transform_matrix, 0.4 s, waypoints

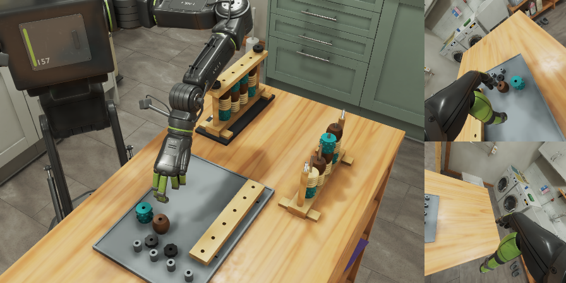R 580 -180 341, 0 0 -100, 100 0 0, 96, tips 15 -12 123, 21 106 124, 4 106 125, -13 107 122, -28 104 102. L 525 178 109, -1 1 -100, -77 64 1, 66, tips 15 -6 125, 23 -88 126, 6 -87 125, -10 -40 66, -22 -39 59. Base. Camera 1302 27 938, -71 24 -66, 34 94 -2
right matrix: 0.000 1.000 -0.003 0.580 1.000 0.000 -0.002 -0.180 -0.002 -0.003 -1.000 0.341; gripper: 0.096; thumb: 0.015 -0.012 0.123; index: 0.021 0.106 0.124; middle: 0.004 0.106 0.125; ring: -0.013 0.107 0.122; little: -0.028 0.104 0.102
left matrix: -0.642 -0.767 -0.006 0.525 -0.767 0.642 0.005 0.178 0.000 0.007 -1.000 0.109; gripper: 0.066; thumb: 0.015 -0.006 0.125; index: 0.023 -0.088 0.126; middle: 0.006 -0.087 0.125; ring: -0.010 -0.040 0.066; little: -0.022 -0.039 0.059
base: 0.000 0.000 0.000

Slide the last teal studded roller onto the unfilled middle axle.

right matrix: 0.000 1.000 -0.004 0.580 1.000 0.000 -0.001 -0.180 -0.001 -0.004 -1.000 0.341
left matrix: -0.682 -0.731 -0.002 0.521 -0.731 0.682 0.006 0.107 -0.003 0.005 -1.000 0.084; gripper: 0.067; thumb: 0.015 -0.005 0.125; little: -0.021 -0.039 0.059
